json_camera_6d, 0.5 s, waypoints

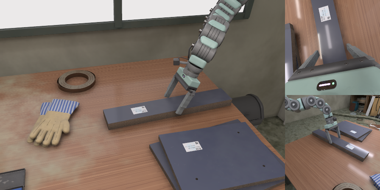R 130 33 1128, -42 81 42, -33 -56 76, 110. Camera 1525, 4 -81 -59
{"arm": {"position": [0.130, 0.033, 1.128], "rotation": [-0.846, -0.178, -0.503, -0.331, -0.564, 0.756], "gripper": 0.110}}

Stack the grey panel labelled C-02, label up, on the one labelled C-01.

{"arm": {"position": [0.133, -0.022, 1.088], "rotation": [-0.846, -0.178, -0.503, -0.331, -0.565, 0.756], "gripper": 0.110}}
